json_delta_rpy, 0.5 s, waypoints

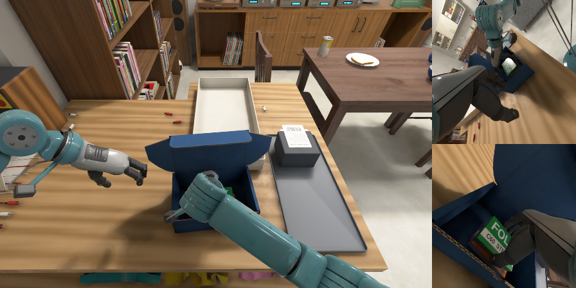R 449 7 52, 2 -21 -98, 100 9 1, 65, tips 15 6 124, 21 86 125, 4 87 125. L 433 225 162, 17 3 -98, -16 99 1, 60, tips 15 -9 124, 21 -84 126, 5 -84 125. Base. Head 0 46. Camera 137 0 598, 70 0 -72, 0 -100 0

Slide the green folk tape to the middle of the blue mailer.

{"right": {"position": {"x": 0.0, "y": -0.4, "z": -1.1}, "rotation": {"roll": 0.1, "pitch": 0.1, "yaw": 0.0}, "grip": 0.79, "thumb": {"thumb_x": -0.1, "thumb_y": -6.7, "thumb_z": -0.1}, "index": {"index_x": 0.1, "index_y": 7.5, "index_z": 0.0}, "middle": {"middle_x": 0.0, "middle_y": 7.1, "middle_z": 0.0}}, "left": {"position": {"x": 0.0, "y": 0.1, "z": 0.1}, "thumb": {"thumb_x": 0.1, "thumb_y": 0.4, "thumb_z": 0.0}, "index": {"index_x": 0.0, "index_y": -0.2, "index_z": 0.0}, "middle": {"middle_x": 0.0, "middle_y": -0.2, "middle_z": 0.0}}, "base": {"forward": 0.0, "left": 0.1, "turn_left": 0.0}, "head": {"pan": 0.1, "tilt": 0.0}}
